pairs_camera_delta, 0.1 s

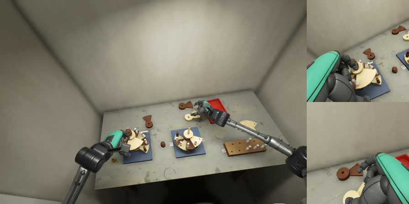R 252 46 934, -56 27 78, 38 -76 53, 40, tips 15 9 124, 16 85 126, 6 43 75, -10 40 66, -21 39 59. L -108 186 642, 37 54 75, 11 78 -62, 42, tips 15 -8 124, 15 -86 125, 6 -44 74, -10 -40 66, -22 -39 59. Base. Camera 1741, -12 -61 -79

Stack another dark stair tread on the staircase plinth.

R: position x=-23 y=-18 z=+45 rotation rx=-1.3 ry=-0.6 rz=-4.3 grip=+1 thumb thumb_x=+0 thumb_y=+0 thumb_z=+0 index index_x=+0 index_y=+0 index_z=+0 middle middle_x=-1 middle_y=+0 middle_z=+0 ring ring_x=+0 ring_y=-1 ring_z=+0 little little_x=+0 little_y=-1 little_z=+0 | L: position x=+0 y=+0 z=+0 rotation rx=+0.0 ry=+0.1 rz=+0.0 grip=+1 thumb thumb_x=+0 thumb_y=+0 thumb_z=+0 index index_x=+0 index_y=+0 index_z=+0 middle middle_x=+0 middle_y=+0 middle_z=+0 ring ring_x=+0 ring_y=+0 ring_z=+0 little little_x=+0 little_y=+0 little_z=-1 | base forward=+0 left=+0 turn_left=+0.0
